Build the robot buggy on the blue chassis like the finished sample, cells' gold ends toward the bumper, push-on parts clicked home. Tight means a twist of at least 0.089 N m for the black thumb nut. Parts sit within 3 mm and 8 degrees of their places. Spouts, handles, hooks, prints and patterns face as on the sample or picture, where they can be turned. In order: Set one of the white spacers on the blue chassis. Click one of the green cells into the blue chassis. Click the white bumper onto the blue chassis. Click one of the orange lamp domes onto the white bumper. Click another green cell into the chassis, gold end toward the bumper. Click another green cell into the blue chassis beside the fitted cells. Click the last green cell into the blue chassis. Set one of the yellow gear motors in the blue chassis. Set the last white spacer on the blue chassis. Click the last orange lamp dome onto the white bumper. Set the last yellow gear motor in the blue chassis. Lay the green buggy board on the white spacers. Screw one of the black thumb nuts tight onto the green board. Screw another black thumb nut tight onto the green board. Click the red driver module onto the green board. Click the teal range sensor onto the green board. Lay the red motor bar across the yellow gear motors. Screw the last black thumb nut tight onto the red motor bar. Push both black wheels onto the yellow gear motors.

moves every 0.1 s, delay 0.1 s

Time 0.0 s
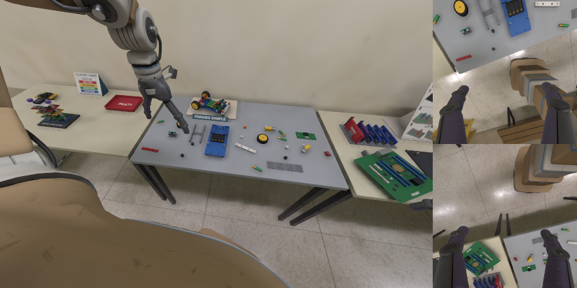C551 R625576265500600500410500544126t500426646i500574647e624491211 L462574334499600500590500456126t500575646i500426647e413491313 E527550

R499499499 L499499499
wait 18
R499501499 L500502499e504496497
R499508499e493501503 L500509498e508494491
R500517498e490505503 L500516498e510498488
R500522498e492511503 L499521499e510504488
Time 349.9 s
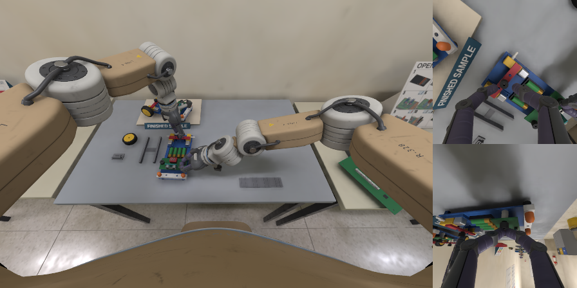C555 R469622317431569522469500405000t500492644i500508645e570552302 L458620350500600500562500422024t500521646i500480646e440536303 E500554

L500505497500506500500t500496500i500504500
L500503497500505500500
L500501497500504500500i500504500
L500499497500503500500t500496500i500500501
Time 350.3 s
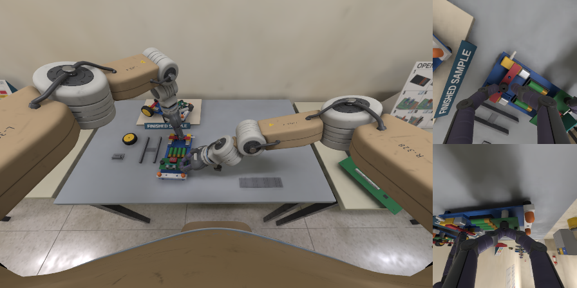C555 R469622317431569522469500405000t500492644i500508645e570552302 L458622350500600500555500416019t500518646i500482646e441537302 E500554

L500499497500502500500t500496500i500499500
L499499497500503500500
L499499497500507500500t500496501
L499499498500525500500t500496498i500510497
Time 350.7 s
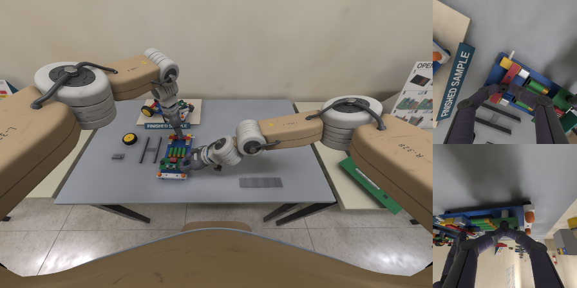C555 R469622317431569522469500405000t500492644i500508645e570552302 L458623350500600500550500413015t500514646i500482647e441537302 E500554

L499499498500544500500t500484492i500527488
L499499498500552500500t500474484i500540476
L499499497500554500500t500471482i500542472e496490501
L499498497500553500500t500470482
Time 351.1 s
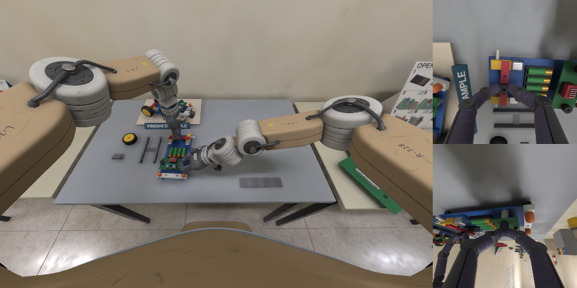C555 R469622317431569522469500405000t500492644i500508645e570552302 L458623350500600500497500400010t500512645i500486646e440535303 E500554

L499498498500553500500t500471482
L499498498500553500500
L499498498500553500500e502499501
L499498498500553501500
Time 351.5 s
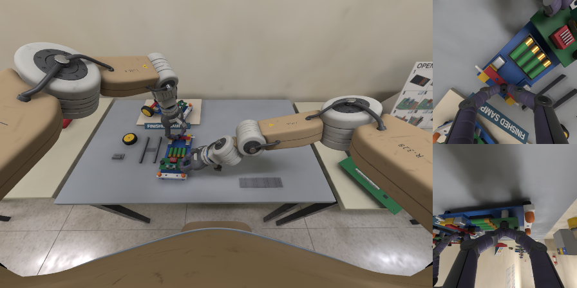C555 R469622317431569522469500405000t500492644i500508645e570552302 L458623350500600500425500434009t500511645i500486645e438531303 E500554

L500498499500553501500e506504500
L500498499500554501500
L500498498500553500500e503503501
L500498498500553500500
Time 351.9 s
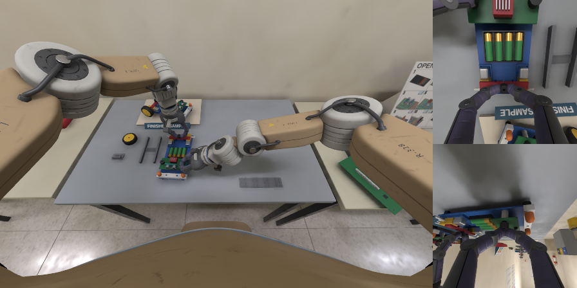C555 R469622317431569522469500405000t500492644i500508645e570552302 L458623350500600501402500519009t500512645i500486645e438531303 E500554

L500498498500553501500e504502500
L501498498500554501500e506505501
L501498498499555501500e507504499
L501498497500554501500e504503499
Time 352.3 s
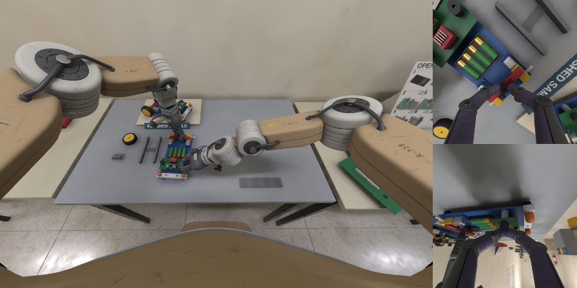C555 R469622316431569522469500405000t500492644i500508645e570552302 L458623351500600501438500578009t500512645i500486645e438531303 E500554

L501498497500554500500
L500498497500554500500e503502501
L501498497500554500500
L501498496500554501500e503501500
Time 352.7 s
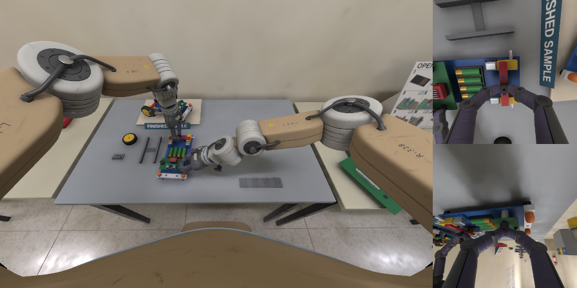C555 R469622316431569522469500405000t500493644i500508645e570552302 L458623351500600500514500599009t500512645i500486645e439531302 E500554

L501498496500553501500e504503501
L501498496499553500500e504502500
L500498496500554500500e501501501
L500498496500555500500e500502500
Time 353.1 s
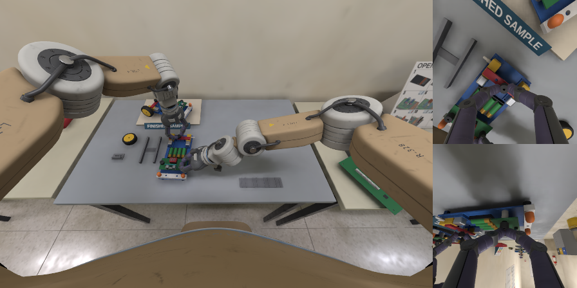C555 R469622316431569522470500405000t500493644i500508645e570552302 L459623351500600500582500558009t500512645i500486645e439531302 E500554

L500498496500550500500t500478488i500533481e501502501
L501498497500531500500t500492497i500513496
Rt500509496i500484493 L500498497t500501500i500499500
Lt500503500i500497500
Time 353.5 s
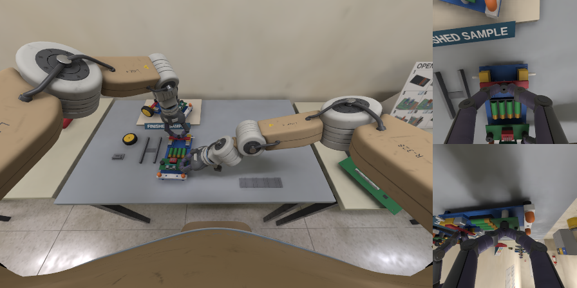C555 R469623316431569522470500405000t500493644i500508645e570552302 L459623350500600501600500492011t500512645i500485646e439531303 E500554

L500498497500500500500t500504499i500496499
hold
Rt500508496i500486493 Lt500502500
Lt500503501
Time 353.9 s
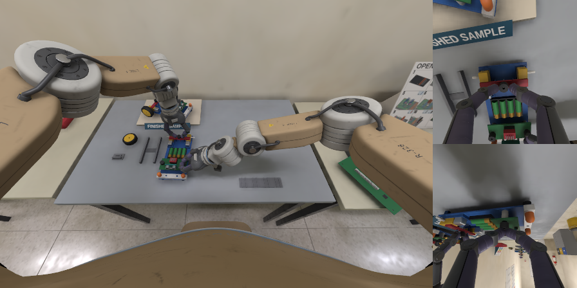C555 R469623316431569522470500405000t500493645i500508645e570552302 L459623350500600501600500492019t500517644i500481645e438531303 E500554

Rt500507497i500487494 Lt500503501i500499501
Lt500503501
L500498498500499500500
L500495498500493500500
L500492499500484500500t500501500
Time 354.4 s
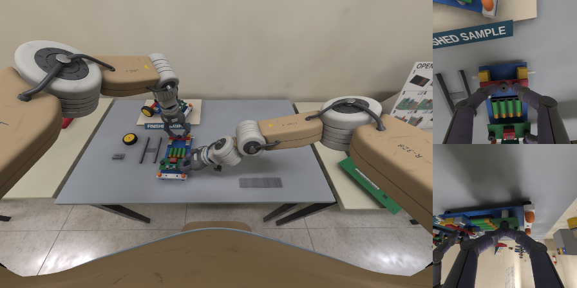C555 R469623316431569522470500405000t500493645i500508645e570552302 L459622350500600500600500496023t500520646i500480646e438530303 E500554

L499491499500468500500
L500492499500453500500
L499495498500445500500
L499498498500444500500
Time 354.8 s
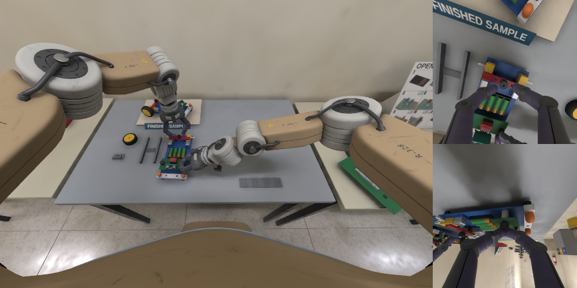C555 R469623316431569522470500405000t500493645i500508645e570552302 L459620351500600500588500547024t500521646i500480646e439531303 E500554

L499499498500443500500e504506499
L500498497501444500500
L499498497501445500500e500500500
L499499498500445499500e504499499
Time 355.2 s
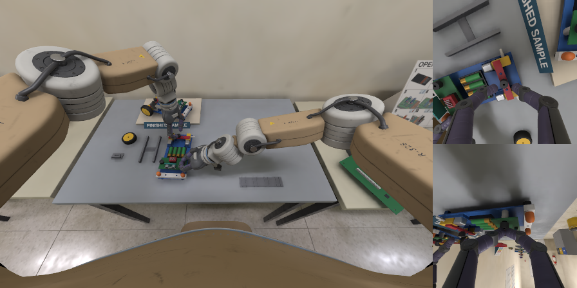C555 R469621316431569522470500405000t500493645i500508645e570551302 L459618351500600501522500598024t500521646i500480646e439532303 E500554

L499499498500444499500
L499499497500443500500e503502499
Rt500506497i500488495 L499499497500445500500
L499498497500443500500e502500500
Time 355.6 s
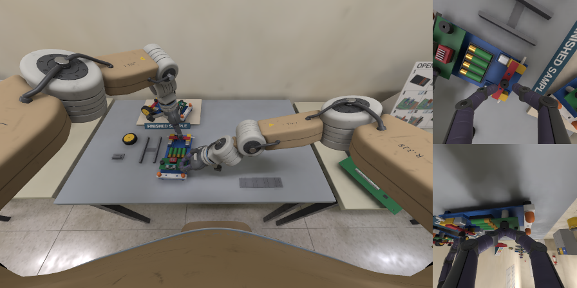C555 R469622317431569522469500405000t500493645i500508645e570552302 L458619351500600500433500574024t500521646i500480646e440533303 E500554

L500499496500444500500
L499498497501449500500e501501501
Rt500507497i500487494 L499498497501467499500
L499499497500488500500
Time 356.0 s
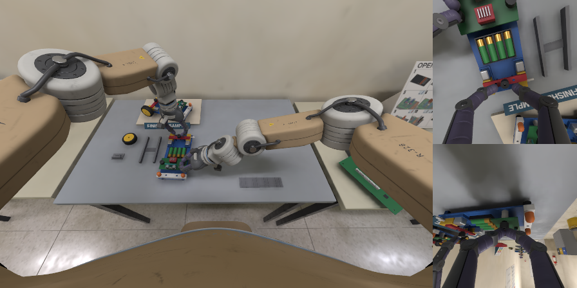C555 R469622316431569522470500405000t500492644i500508645e570552302 L458619351499600501401499517024t500521646i500480646e439533303 E500554

hold
hold
L499501498500503499500
L499505498500506499500
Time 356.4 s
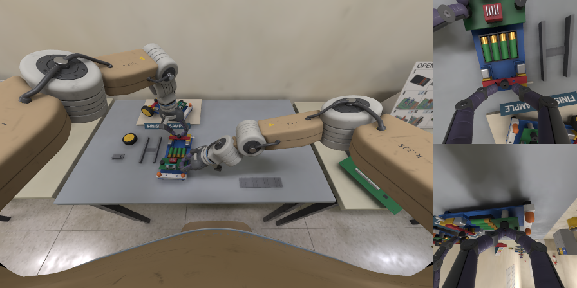C555 R469622317431569522469500405000t500492645i500508645e569552302 L458619351500600500401500513024t500521646i500480646e439533303 E500554

L499506498500507500500
L500505498500506500500t500496500i500505500
L500502497500505500500
Lt500496500
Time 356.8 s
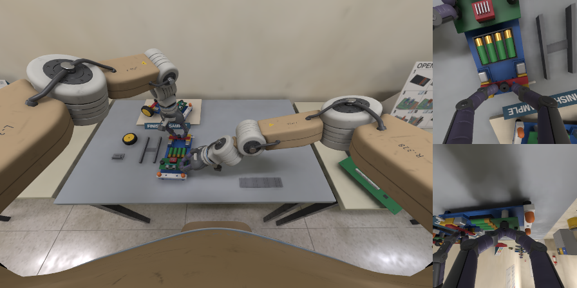C555 R469622317431569522469500405000t500493644i500508645e570552302 L458622351500600500402500522020t500519646i500482647e440535303 E500554

L499499498501502500500t500496500i500505500
L499499498501503500500t500496500i500501500
L499499498500504500500t500496500i500499500
L500499498500503500500t500497499i500508497
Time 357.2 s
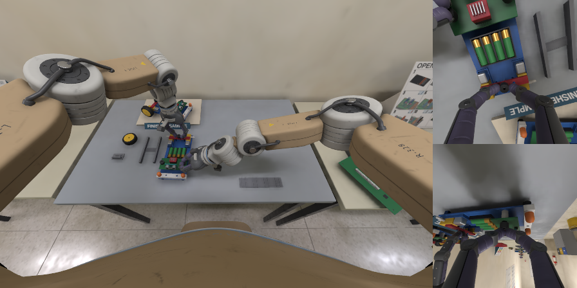C555 R469622317431569522469500405000t500492645i500508645e570552302 L458623351500600500404500526014t500515646i500484647e439535303 E500554

L500499498500502500500t500489495i500522491
Lt500481490i500533483
Lt500482491i500529485
Lt500482491i500529485
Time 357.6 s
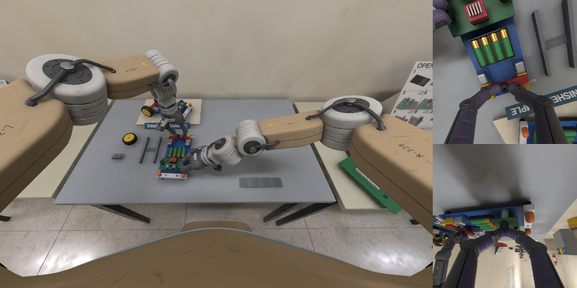C555 R469622317431569522469500405000t500492645i500508645e570552302 L458623351500600500404500529010t500513645i500486646e439535303 E500554

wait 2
R502502499 L500499497
R504502498 L502499496
R508502497 L506498495
R512502495 L510498493
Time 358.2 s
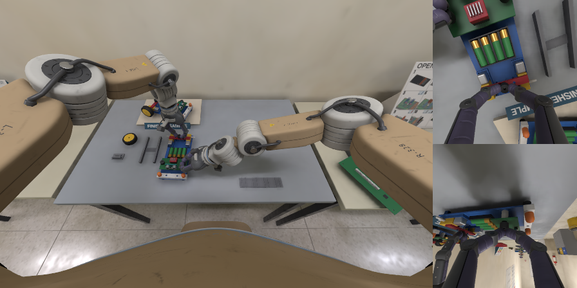C555 R470622316431569522469500405000t500492645i500508645e571552302 L459623350500600500404500529010t500513645i500487646e440535302 E500554

R515502494 L513499492
R513502494 L512499492
R510502496 L508498494
R506502497 L503498496
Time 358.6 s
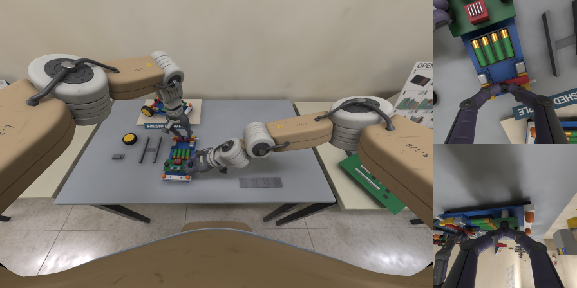C555 R474622314431569522469500405000t500492645i500508645e574552302 L463623348500600500404500529010t500513645i500487646e441535302 E500554

Ri500488495 L501499497
L500499497
hold
Rt500506497i500489495 Lt500478489i500532482
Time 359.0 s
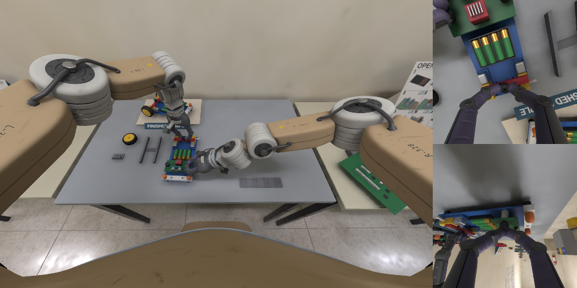C555 R475622314431569522469500405000t500492645i500508645e576552302 L464623348500600500404500529010t500513645i500487646e441535302 E500554

Ri500490495 Lt500475486i500536478
Rt500505498 L500498497500502500500i500537477
L500498497500512500500t500475486
Rt500507497i500488495 L499499498500523500500
Ri500487494 L499499498500527500500t500472483i500540473
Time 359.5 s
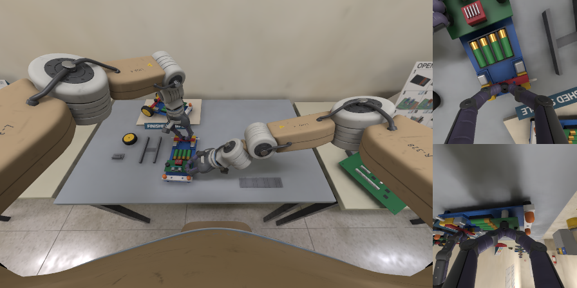C555 R475622314431569522469500405000t500492645i500508645e576552302 L464623348500600500407500536009t500513645i500487646e441534302 E500554

L500498497500528500500t500471482i500542471
Ri500488494 L499498497500528500500
L499498498501528500500
L500498497501528500500
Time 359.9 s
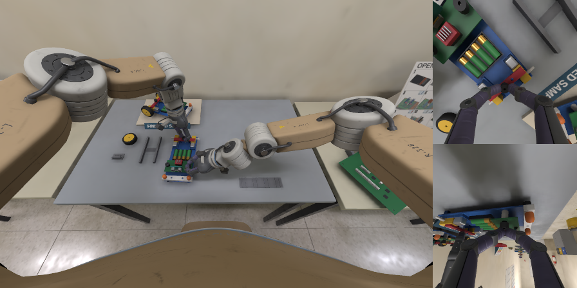C555 R475622314431569522470500405000t500492645i500508645e576552302 L464623348501600500430501571009t500513645i500487646e441532302 E500554

L500498497500528501500
L500498498500528501500
L500498498500528500500
R502502500 L499498498500528500500
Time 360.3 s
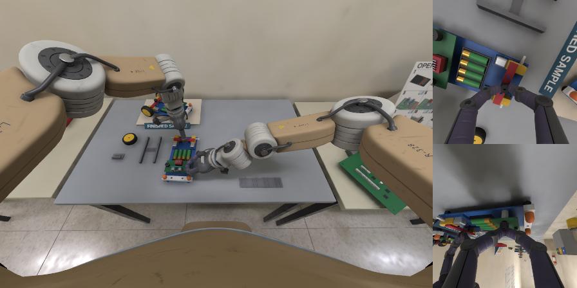C555 R475622314431569522470500405000t500492645i500508645e576552302 L464623348500600500466500594009t500513645i500487646e441530302 E500554

L500498498500528500500e503503499
L500498498501528500500
L500498498501528500500e500504500
L500498498500528500500
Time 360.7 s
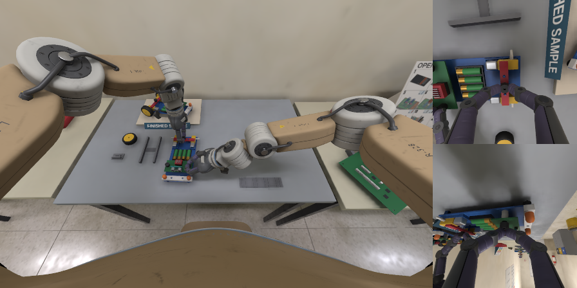C555 R475622314431569522470500405000t500493644i500508645e576552302 L464623348500600500513500599009t500513645i500487646e440530302 E500554

L500498498500527500500
L500498498500520500500
Rt500507497i500486494 L499498498500513500500e502505499
L499498498500510500500
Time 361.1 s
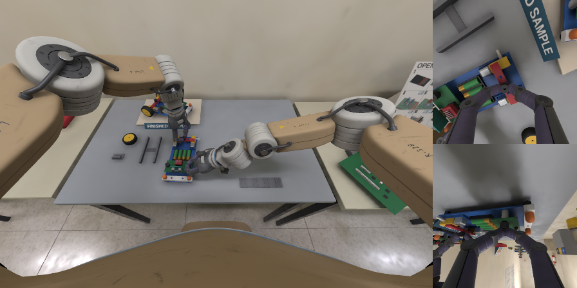C555 R475622314431569522470500405000t500493644i500508645e576552302 L464623348500600500544500590009t500513645i500487646e441529302 E500554

L499498498501509500500
R500499499500500500500i500487494 L500498498500498500500
hold
hold
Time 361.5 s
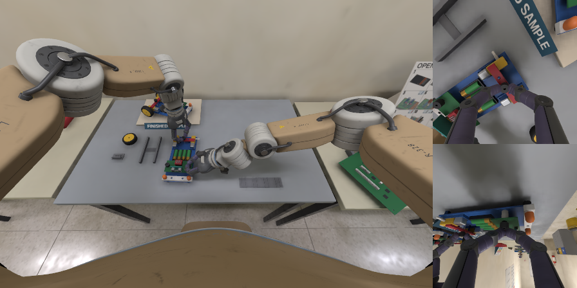C555 R475622314431569522470500405000t500492645i500508645e576552302 L464623348501600499549500587009t500513645i500487646e441530302 E500554

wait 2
R500500499
R500501499t500506497i500489495 L500498498501501500500
Ri500490496 L500498498501505500500
Rt500505498 L500498498500509500500
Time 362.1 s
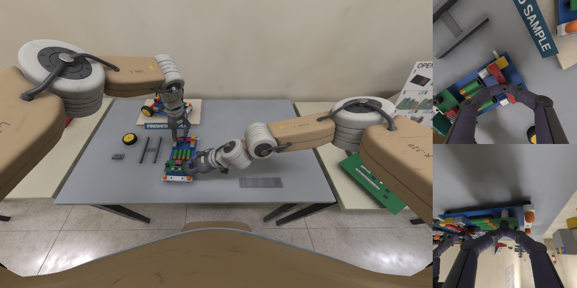C555 R475622314431569522470500405000t500492645i500508645e576552302 L464623348500600500552500586009t500513645i500487646e440530302 E500554

L499498498500511500500
Rt500506498 L500498498500511500500
R500499499 L500498498500497500500
hold
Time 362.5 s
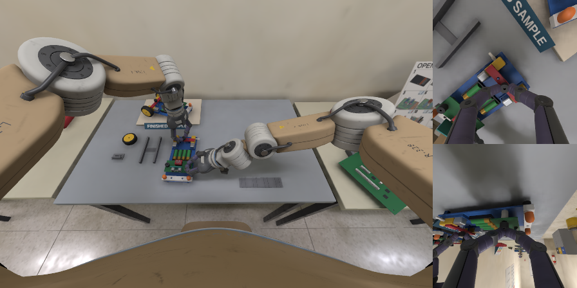C555 R475622314431569522470500405000t500492645i500508646e576552302 L464623348500600500558500581009t500513645i500487646e441530302 E500554

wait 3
Rt500503498i500493497 Lt500479489i500532483
Rt500502499i500496498 L499498498t500493497i500510496
Rt500501500i500497499 Lt500501500i500499500
Rt500501500 Lt500503500i500497500
